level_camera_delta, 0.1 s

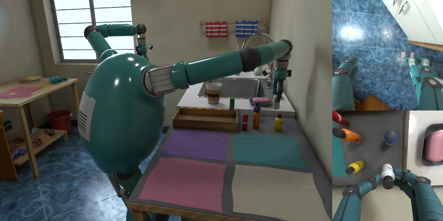R 526 396 1207, 0 100 0, 24 0 97, 21, tips 0 -21 145, 12 19 146, -12 15 147. L -164 319 1719, 0 100 0, 54 0 -84, 126, tips 0 75 145, 12 -74 147, -12 -74 147. Base. Camera 524, -1 35 94, 100 4 0

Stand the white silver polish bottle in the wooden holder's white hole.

R473485487500500500485t500510497i500492497m500493497 L500500500500500500500 B500500500
